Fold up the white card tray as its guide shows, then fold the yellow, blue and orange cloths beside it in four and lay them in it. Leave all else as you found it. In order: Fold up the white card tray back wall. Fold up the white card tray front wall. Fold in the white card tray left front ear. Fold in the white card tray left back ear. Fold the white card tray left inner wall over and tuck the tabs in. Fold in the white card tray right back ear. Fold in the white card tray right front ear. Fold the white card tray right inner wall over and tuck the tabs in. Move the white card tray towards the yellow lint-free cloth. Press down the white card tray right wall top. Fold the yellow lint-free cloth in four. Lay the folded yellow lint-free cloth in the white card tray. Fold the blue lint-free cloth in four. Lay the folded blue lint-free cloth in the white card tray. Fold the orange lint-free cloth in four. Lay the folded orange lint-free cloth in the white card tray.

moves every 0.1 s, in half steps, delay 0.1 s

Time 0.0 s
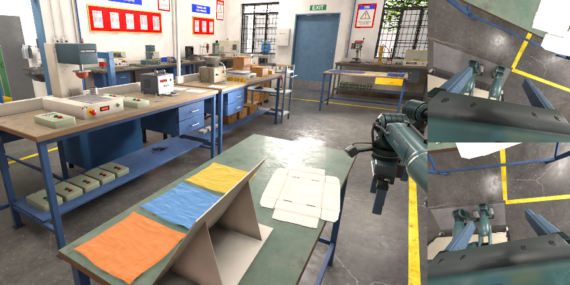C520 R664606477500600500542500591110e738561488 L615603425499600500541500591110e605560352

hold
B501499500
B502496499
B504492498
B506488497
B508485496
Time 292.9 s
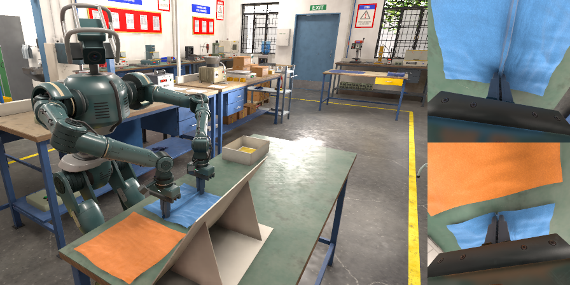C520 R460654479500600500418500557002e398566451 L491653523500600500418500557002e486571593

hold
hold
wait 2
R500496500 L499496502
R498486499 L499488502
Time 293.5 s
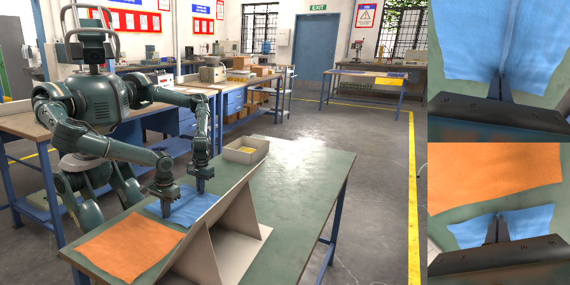C520 R460654479500600500418500557002e399566451 L491653523500600499418501557002e486571593

R498472499 L499472502
R495460503 L497460503
R492452506 L494450507
R491446510e492464491 L488446511
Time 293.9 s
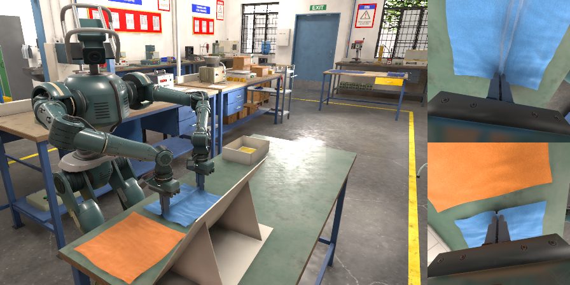C520 R460647480500600500418500557002e397564450 L490646524500600500418500557002e487569595

R485444517500500500500 L484442518502498501500
R481442524500498500500 L482442528e506464529
R477444531500496500500 L474444534500498500500e507462535
R474446534 L470446539500496500500
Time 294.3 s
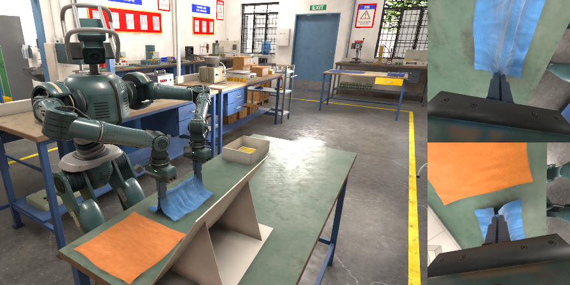C520 R457635484500600500417500556002e395556448 L487634529500600500417500556002e488562600

R466454538499498502500 L465452542
R461460541499498502500 L458458544
R454468543500496500500 L453468547502498501500
R450474544 L449476548502496501500
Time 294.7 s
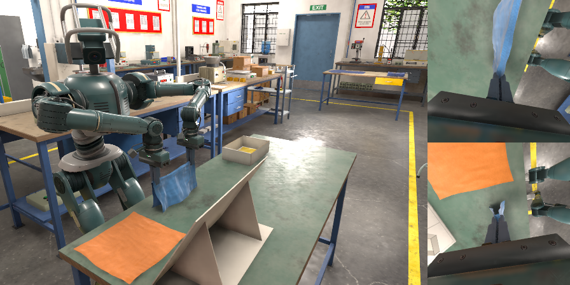C520 R449625492500600500416500554002e393550448 L478624538500600500416500555002e489556609

R444486544499498502500 L443486546e497484532
R440496541e494486498 L441494546
R439506539e496492499 L440506541
R440516535e497500497 L442516537500500500500
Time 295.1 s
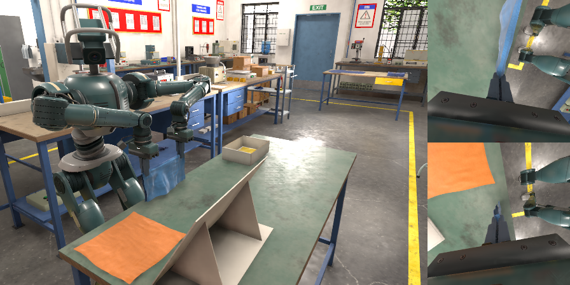C520 R438622502500600500415500553002e391547447 L466621548500600500415500553002e489553617

R448528529 L449528531
R458536523 L459536526
R475540514 L477540514
R495540503 L497540503
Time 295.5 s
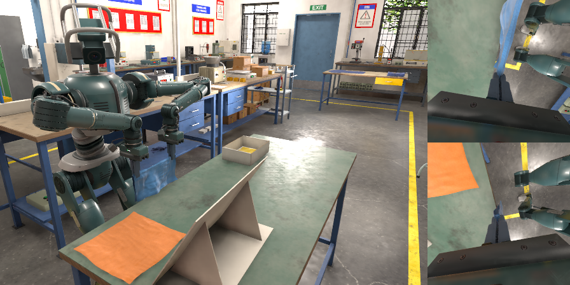C520 R427628508500600500415500553002e391549447 L456627554500600500415500553002e489555619

R518534487 L520534489
R539524474 L540524476
R553516467501500502500 L553516467501500502500
R560512463503500505500 L560512463505500505500
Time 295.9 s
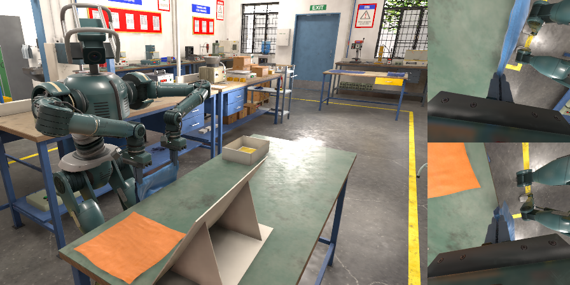C520 R432634505500600500415500553002e392553447 L461633551499600500415499553002e489559618

R563510462504500507500 L563510462505500505500
R563510462504500507500 L563510462505500505500
R563514462505500505500e521508514 L562514464504500507500
R565518462505500505500e524510517 L562520464504500507500e500508465
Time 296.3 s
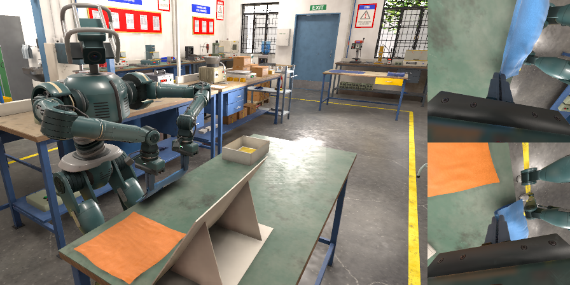C520 R445636497494600503416493553002e395555448 L474635543495600504416494553002e489560613

R562522464505500505500e526522518 L560524465502500507500
R557526466504498507500 L558526464503500505500
R555532468502498507500 L553532467505500505500
R552534469503500505500 L551534469505500505500
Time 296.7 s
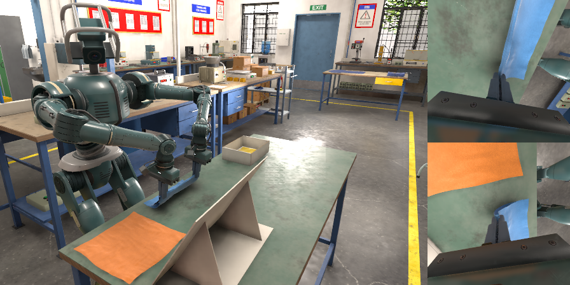C520 R457641490489599507416487552002e400559452 L486641535489599506416488553002e489563604

R543534473505500505500 L543534473502500507500
R536532477505500505500 L533532478502500507500
R530526483503500505500 L525526484505500505500
R520520489503500505500 L518520488505500505500
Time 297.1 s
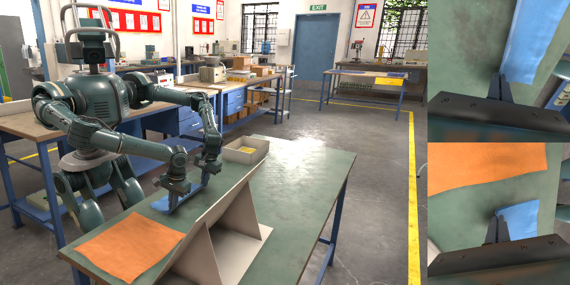C520 R466649484484598510417481552002e407566458 L495648530484598510417481552002e487569595

R510514494 L511514491
R505508497 L505510495
R502504499
L502500501
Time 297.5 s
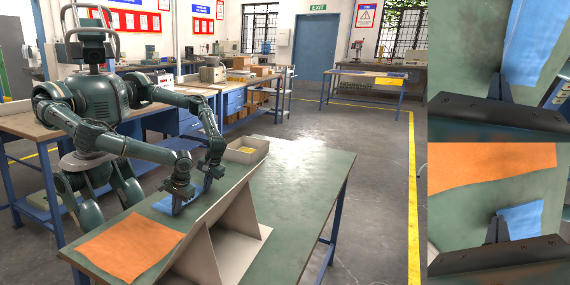C520 R468651483483598511417480552002e409570462 L497650528482598511417479552002e485572590

hold
hold
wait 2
R500500500499500502512 L500500500500500500512
R502500499499500502518 L502500499500500500518
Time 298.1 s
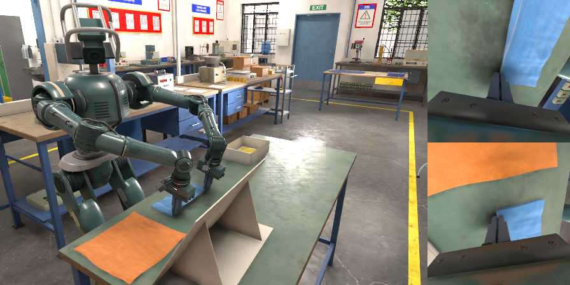C520 R468651483483598511417480552002e409570462 L497650529482598511417479552002e485572590

R504500499
R505498497500500500507 L503498497500500500511
R505492497 L505492495
R510486494501500498503 L510486494500500500504
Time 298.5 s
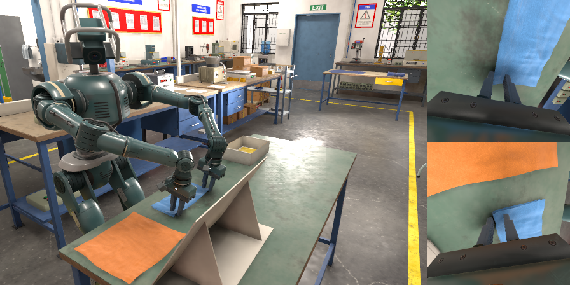C520 R469651482482598511417479552022e410570463 L498650528482598511417479552022e485572589

R512478493 L510478494498500499500
R510470493499498498504 L510470493497502497504
R507466498500484494500 L510468494496516499500
R502468501500470492504 L505470497495530503504
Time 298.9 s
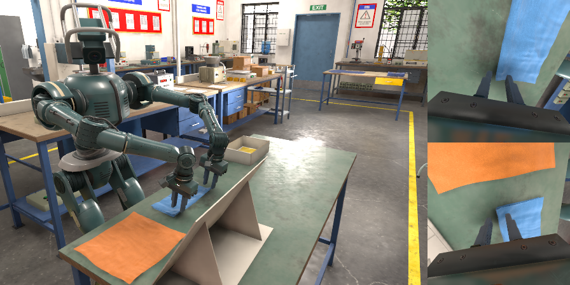C520 R471646481483598510416481550029e410568463 L500645527484598510418481554030e485570589

R496472501501464490500 L503472497495536505500
R493472504501462490504 L503472497493538504503
R487478511502462492500 L503476497493538504500e502484501
R481484515500462492503 L503484497493536502504
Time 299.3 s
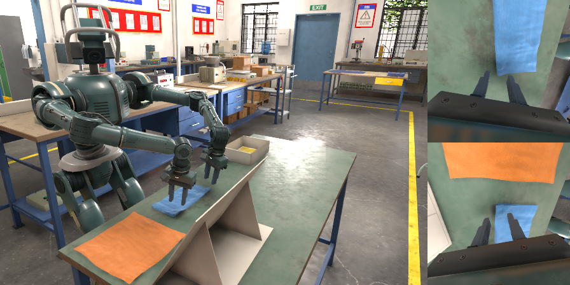C520 R470640482488599507404487526037e408563459 L501639526484598510436482575037e486568589

R474492518500462492500 L502492494495536503500
R471498521500462492504 L500498494495538505504
R470502525500462494500e483484485 L500502494493538504500
R469502529500462494504e489484488 L498502493493538504503
